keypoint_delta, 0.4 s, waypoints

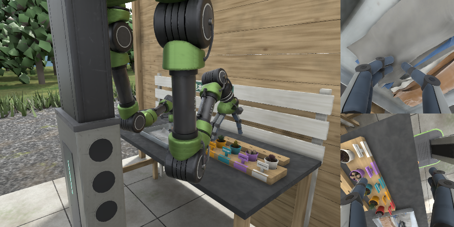R 227 307 854, 0 100 0, -90 0 -43, 126, tips 0 -75 145, 12 74 146, -12 74 146. L 15 484 1353, 0 100 0, 18 0 98, 16, tips 0 17 146, 12 -16 147, -12 -16 147. Base. Camera 1320, 0 25 97, 100 1 0

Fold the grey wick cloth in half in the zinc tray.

R500500500t500500500i500500500m500500500 L500503500t500500500i500500500m500500500 B500500500
